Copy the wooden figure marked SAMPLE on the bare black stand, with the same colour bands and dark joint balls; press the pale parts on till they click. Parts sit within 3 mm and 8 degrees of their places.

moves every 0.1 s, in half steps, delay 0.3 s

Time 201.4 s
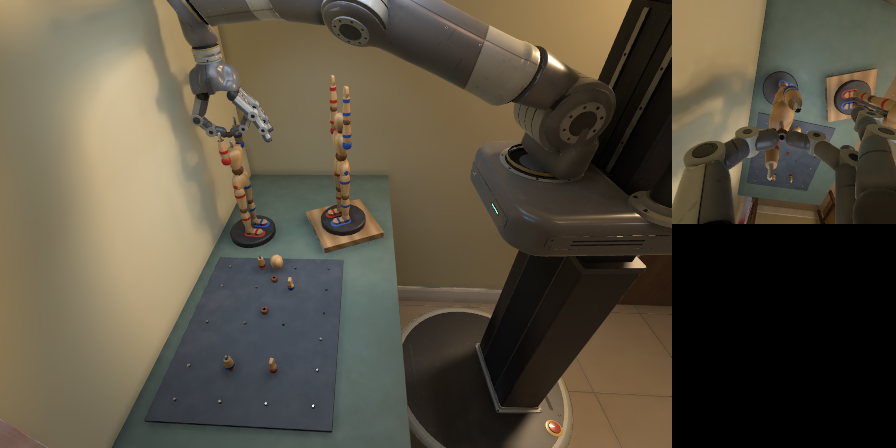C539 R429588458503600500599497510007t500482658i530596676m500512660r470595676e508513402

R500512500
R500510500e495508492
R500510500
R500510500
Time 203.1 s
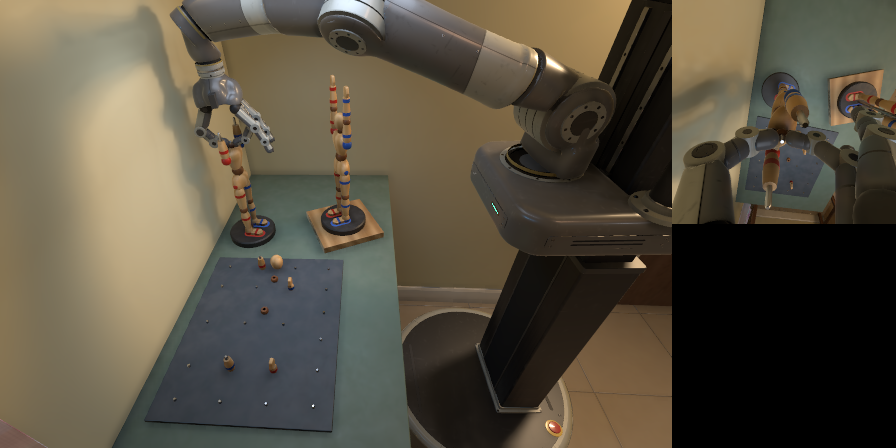C539 R429595458503600501599496510008t500481658i530596676m500513660r470595676e507516400

Rt500497500i500517490r500519489
Ri500517490r500520488
Ri500516489r500518488
Ri500513490r500513491
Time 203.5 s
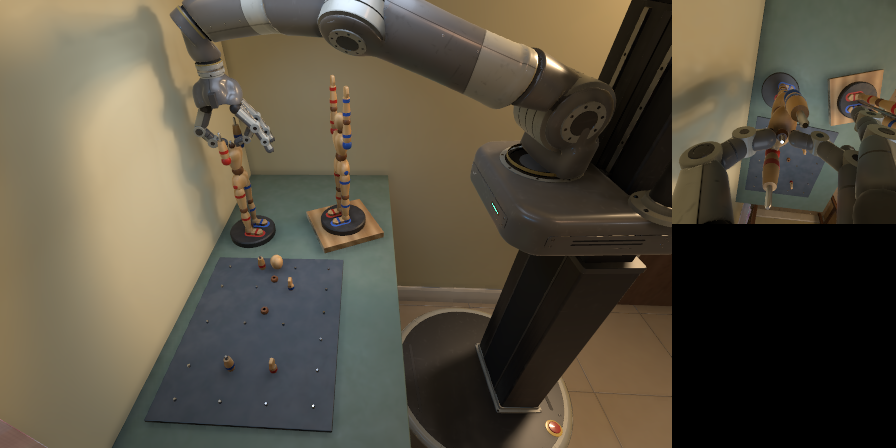C539 R429595458503600501599496510019t500476658i530600674m500519660r470600674e507516400

R500492500i500510492r500508494
R500480500i500506495r500504496
R502460500
R502440500r500501499
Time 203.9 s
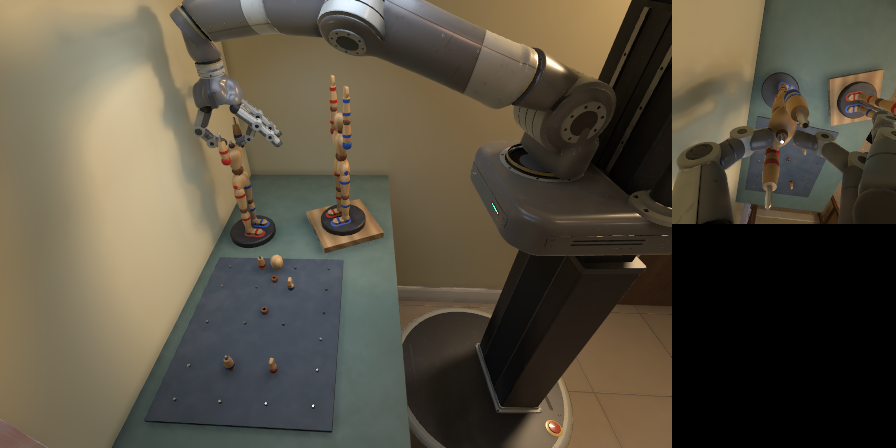C539 R429595458504600501599496510022t500476658i530620661m500522660r470622660e507516400

R502426494i500501499r500503497
R503424486m500501500r500503497
R507434461t500495500i500502498m500505500r500505496
R517448433
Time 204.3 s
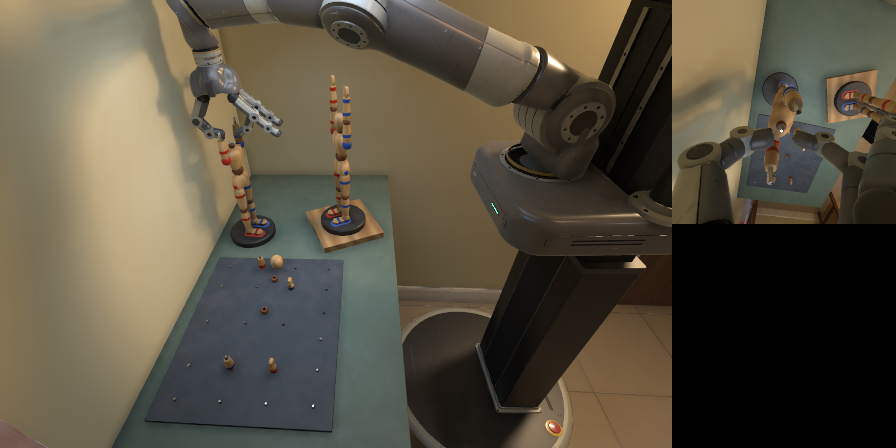C539 R429584458503600501599497510022t500476658i530623659m500522660r470621661e509512401

R525462404500500500500r500505496
R530472386
R529488382500500500500i500503497
R528506386
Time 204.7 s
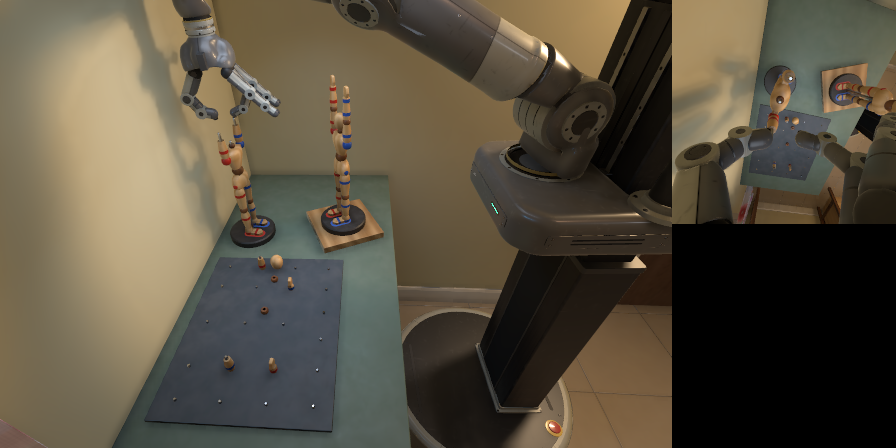C539 R432571447503600501599497510030t500472658i530623659m500526660r470623659e515502391

R525536400
R520568418
R517594433498500500500
R516610441e500528446
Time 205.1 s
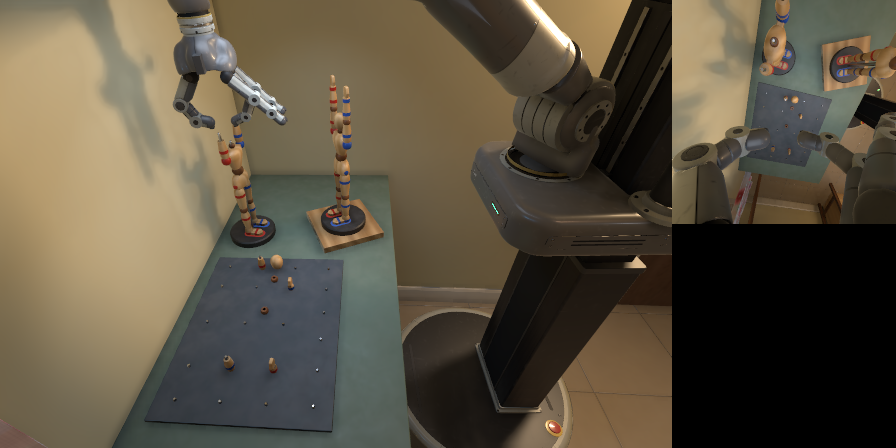C539 R438570422501600501599499510032t500471658i530623659m500526660r470625657e525494373

R514616445
R514620443
R514618445
R514616447500500502500
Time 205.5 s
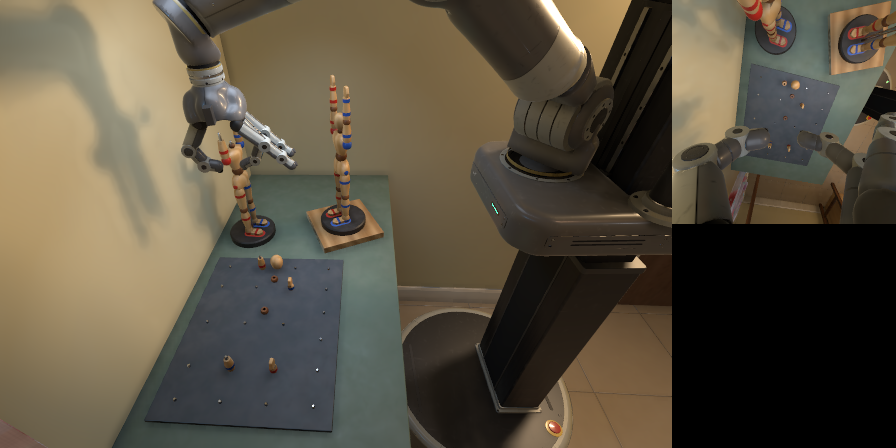C539 R442588409501600500599499510032t500471658i530622659m500527660r470625657e526497363

R514618445
R514618443500500502500
R514616445
R514610449
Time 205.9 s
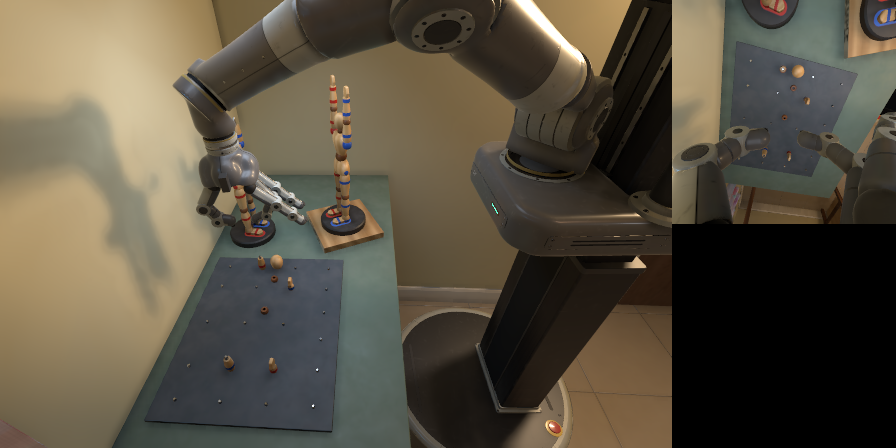C539 R446618395501600500599499510032t500471658i530622659m500527660r470625657e523510351

R511598459
R508580471498500504500
R505554484
R502528494
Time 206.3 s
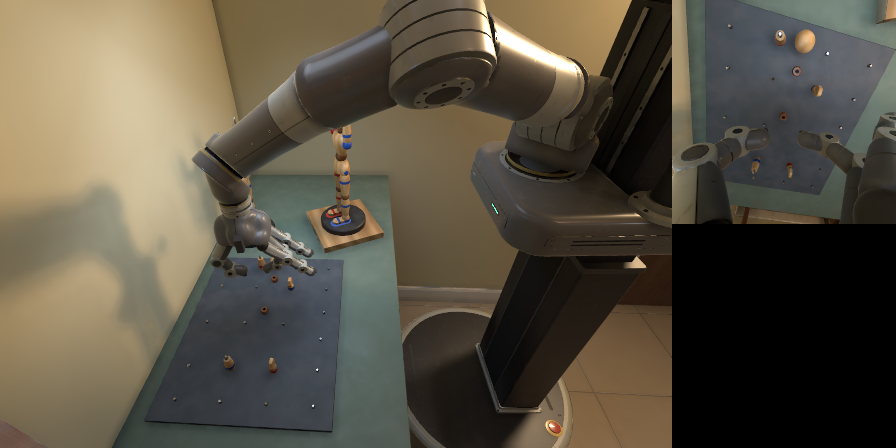C539 R449644383501600500599499510032t500471658i530622659m500527660r470625657e521522345

R500512500
hold
R500500500
hold
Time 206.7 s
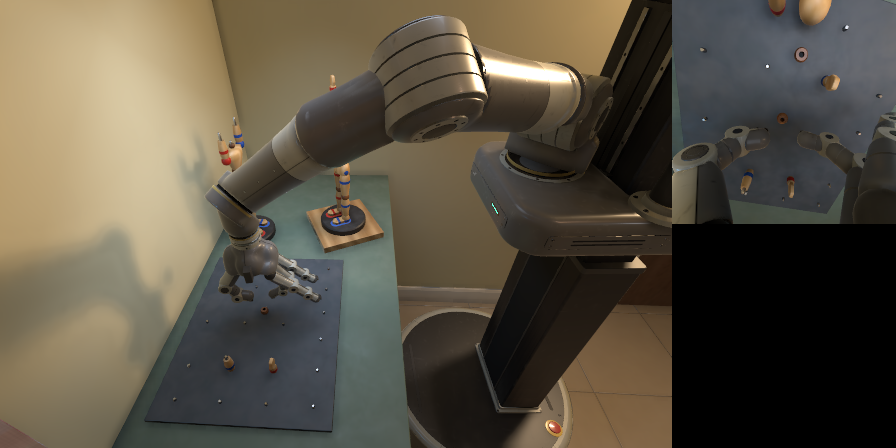C539 R449654380500600500600500510032t500471658i530622659m500527660r470625657e520527344

hold
R500506500
R500518500
R498530500502500498500
R498538500
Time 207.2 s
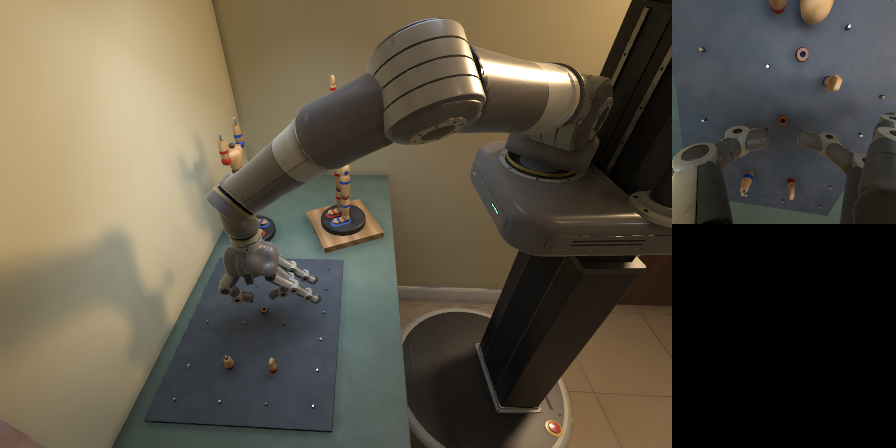C539 R449655380500600500599500510032t500471658i530622659m500527660r470625657e520527344

R500536498
R500532500t500502500i500502498m500499500
R500524500t500506500m500495500
R500516500
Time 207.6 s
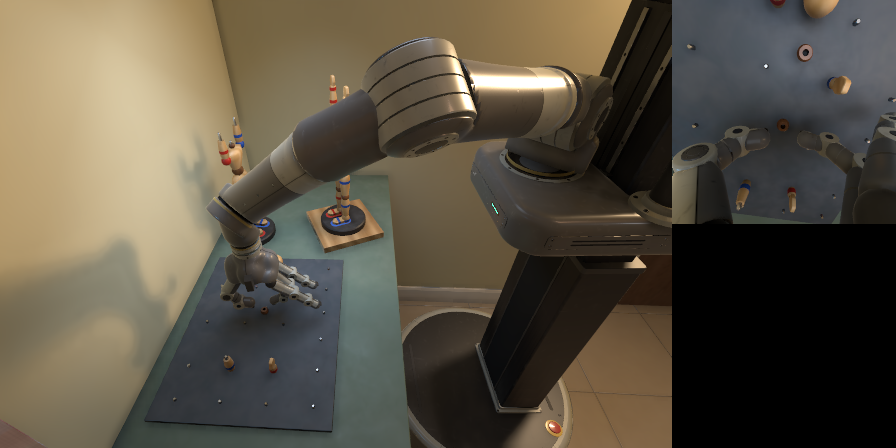C539 R449662380501600500599499510032t500471658i530622659m500527660r470625657e518533344

R500508500i500503497m500495500
Rt500503500m500495500
Rt500503500m500495500
Rm500495500
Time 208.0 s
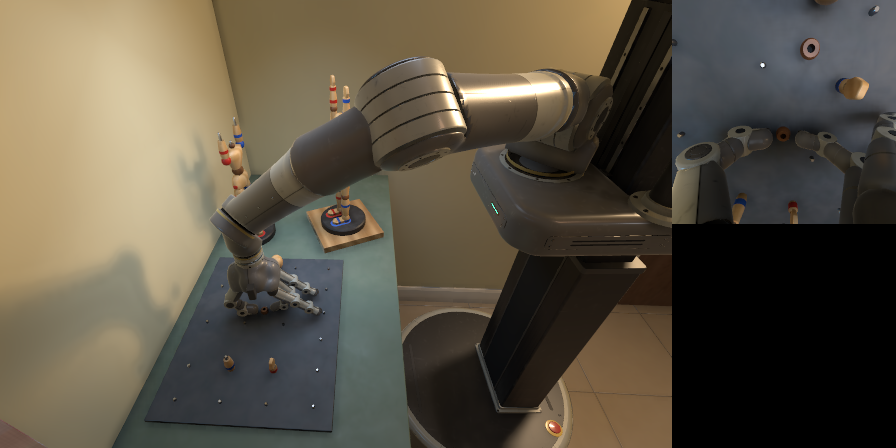C539 R449666380501600500599499510024t500475658i530621660m500522660r470625657e517535344

Rt500504500m500495500
Rt500504500m500495500
Rt500500499m500499499
Rt500501498i500503497m500496497r500498502
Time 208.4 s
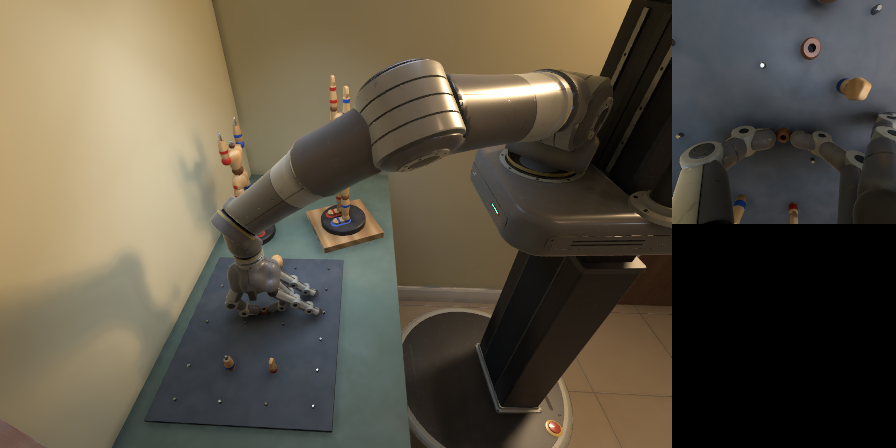C539 R449667380501600500599499510015t500478658i530621660m500517660r470625657e517535344

Rt500502497i500499501m500494496r500495505
Rt500504497i500495504m500493496r500493506
R500498500i500492506m500494497r500492507
R500494500t500505498i500492506m500493497r500492506
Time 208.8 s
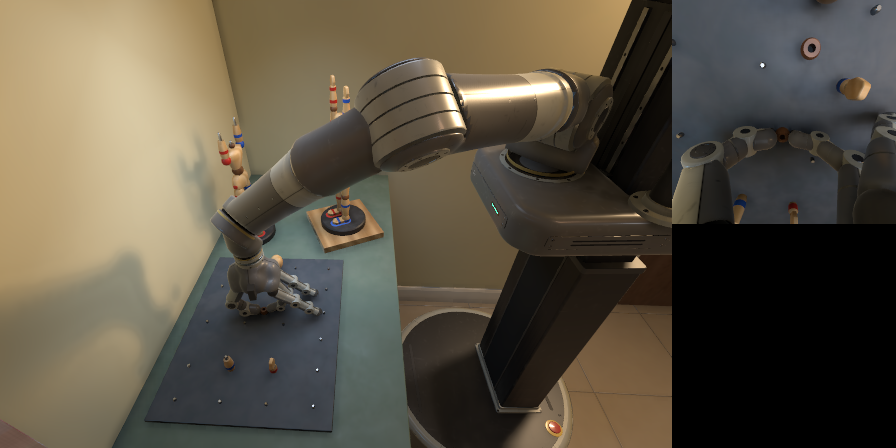C539 R449666380501600500599499510012t500479658i530620661m500515659r470624657e517535344

R500484500i500492506r500492506
R500476500i500492505r500492506
R502472500i500495503r500492505
R502472500
